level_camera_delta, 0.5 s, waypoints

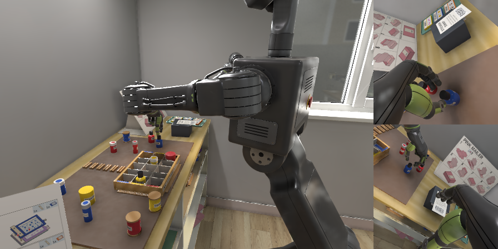R 141 251 1126, 1 100 0, -97 1 23, 96, tips 15 -12 123, 21 106 124, 4 106 125, -13 107 122, -28 104 102. L -144 406 1051, 0 100 0, -5 0 -100, 28, tips 15 -25 125, 24 -68 125, 6 -68 126, -9 -41 66, -21 -39 60. Base. Camera 1301, 0 33 94, 100 0 0

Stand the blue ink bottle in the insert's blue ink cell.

R500500500 L502526500500500500489t500494500i500505500m500506500r500500500l499500500
